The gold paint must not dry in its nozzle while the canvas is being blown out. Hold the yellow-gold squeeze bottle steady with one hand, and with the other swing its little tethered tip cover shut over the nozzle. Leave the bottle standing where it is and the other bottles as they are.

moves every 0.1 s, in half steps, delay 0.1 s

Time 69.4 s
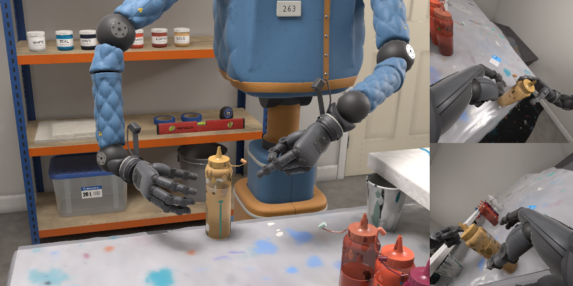C520 R488616503598521499499500400086t517495624i528598625m506599625r483599621e441540559 L531602507418548530517470594000t536423594i529394623m506460565r487462559e618558579

hold
L501496504
hold
R505498503t500503500i500498500m500497500r500497500
R518500505t500505500i500496500m500495500r500495500 L497498503
R535502506m500495500 L493500504e496492493
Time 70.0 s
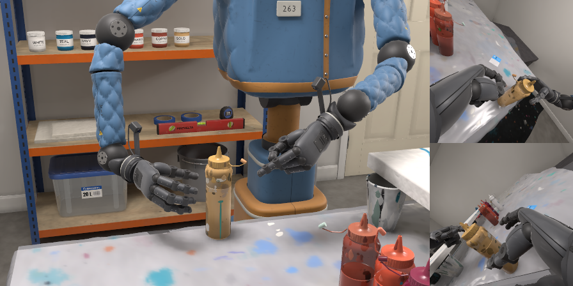C520 R489616504598521499499500400081t517498624i528596625m506596625r483596621e441540559 L530601507418548530517470594000t536423594i529394623m506460565r487462559e618558579

R554504505t500504500i500497500m500495500r500495500 L489500505e497490490
R562506504t500504500i500497500m500495500r500495500 L489500503e495492491
R551506503t500504500i500497500m500495500r500495500 L485502507e491494492
R534502502t500504500i500497500m500495500r500495500 L485500507e491492492
R518500503t500504500i500497500m500495500r500495500 L485498507e493492492
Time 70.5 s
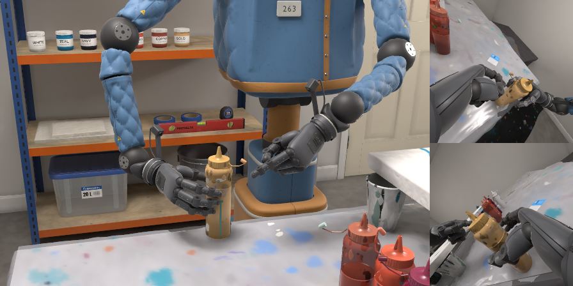C520 R502618504598521499499500400069t517504624i528591625m506589625r484588621e444543558 L527602508418548530517470594000t536423594i529394623m506460565r487462559e617556577

Rt500504500i500497500m500495500r500495500 L485498507500498500500e493492492
Rt500504500i500497500m500495500r500495500 L486500508e493492492
Rt500504500i500497500m500495500r500495500 L488498508e493492492
Rt500504500i500497500m500495500r500495500 L492496507e496494493
Rt500504500i500497500m500500499r500495500 L493494504e496494493
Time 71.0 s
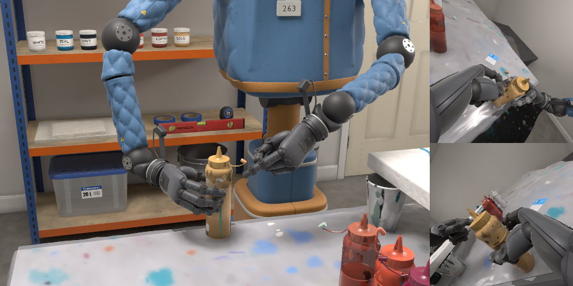C520 R503618504598521499499500400057t517510624i527586625m506581625r484580621e444543558 L523603509417548529516470594000t536423594i529394623m506460565r487462559e617554575

Rt499504500i500497500m500501500r500495500
Rt499499500i500497500r500500499
Ri500496500r500501500
Rt500499500i500496500
Ri500496500
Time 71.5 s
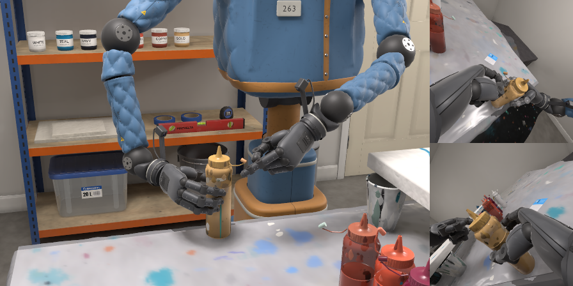C520 R503618504598521499499500400056t517509624i527581625m506583625r484580621e444543558 L522603509417548529516470594000t536423594i529394623m506460565r487462559e616554575

Ri500495500
Ri500495500
Rt500501500i500499500
R501496502t500506500i500498500m500498500r500499500
Rt500510499i500496499
Rt500511499i500494499m500497499r500498500
hold
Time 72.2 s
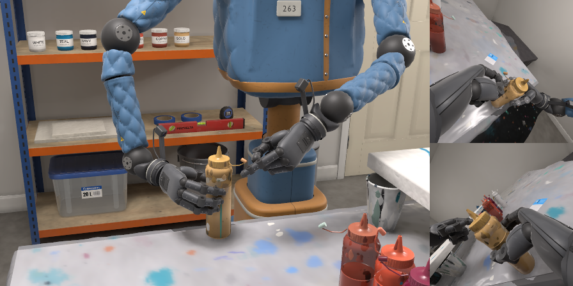C520 R503618504598521499499500400051t517512623i526579625m506581624r485579621e444543558 L522603509417548529516470594000t536423594i529394623m506460565r487462559e616554575

Rt501510499i499491499m500496499
Rm500496500r500498500
L503486503
L505468503499500498500e521480481
L502456506e529468472
R502496501 L494452508e525466472
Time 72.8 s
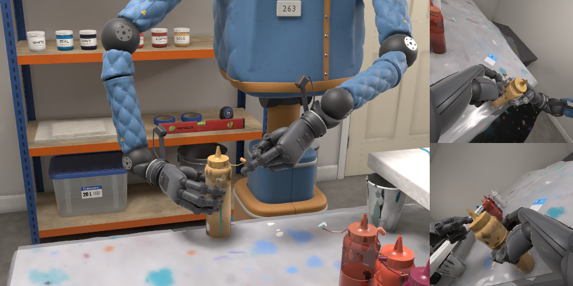C520 R503618504598521499499500400050t517512623i526578625m506580624r485579621e444543558 L522597509418549529516470594000t536423594i529394623m506460565r487462559e621550572

L484456515e515474479
L477460520e505480482
L470470524e495480485
L464480527e486486489
L466486525i500497498
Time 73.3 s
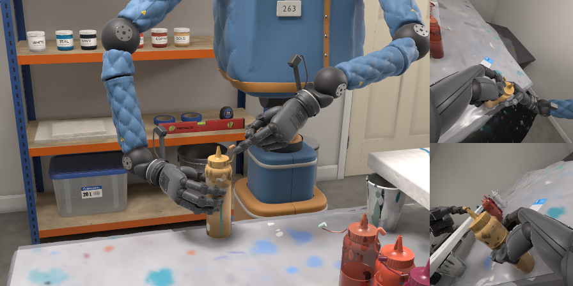C520 R503618504598521499499500400050t517512623i526577625m506580624r485579621e444543558 L516589513418549529516470594000t536423594i529394623m506460565r487462559e622545567

L475490520i500496498
L484488515
L491482511i500496498
L492486509
L492496509
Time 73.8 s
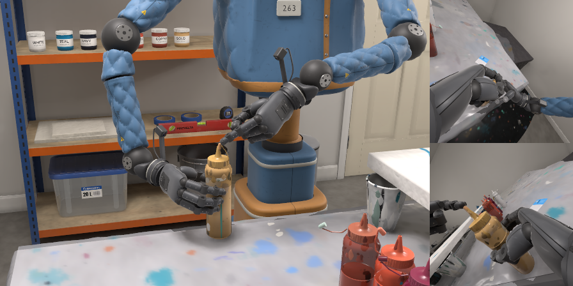C520 R503618504598521499499500400050t517512623i526577625m506580624r485579621e444543558 L511586517418549529516470594000t536423594i529394623m506460565r487462559e619545568

L494508508
L498518507
L500520506
L502522506i500496497
L503520503i501495497
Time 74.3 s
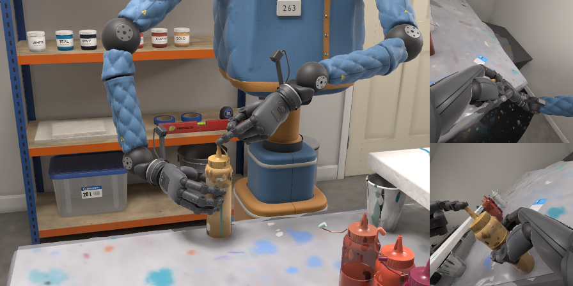C520 R503618504598521499499500400050t517512623i526577625m506580624r485579621e444543558 L509588518417548529517472594000t536423594i529395624m506460565r487462559e618547569

Li501494496
L506504505i501494495
L507480504i501493495
L509460502i501494495
L506446500e515476481
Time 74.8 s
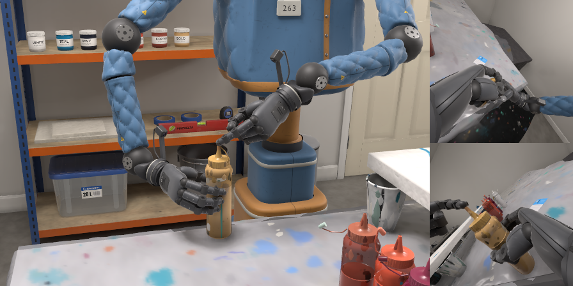C520 R503618504598521499499500400050t517512623i526577625m506580625r485578621e444543558 L509586518418549529516471594000t536423594i530390620m506460565r487462559e619546568

L507460502i500500501
L503480503i500503502
Li500503502
hold
Rt502511499i500493499r500498499
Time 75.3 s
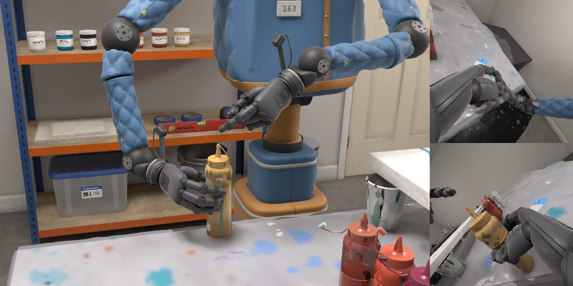C520 R503618504598521499499500400050t517512623i526577625m506580625r485578621e444543558 L510580518418549530516470594000t536423594i530390620m506460565r487462559e621544566

Rt501505500i500497500m500499500r500499500 L509494502
Rt500499500i500501500m500501500r500501500 L520486498
L534478496
Rt500499500i500502500m500502500r500502500 L544474495
Rt500498500i500502500m500502500r500503500 L549474496
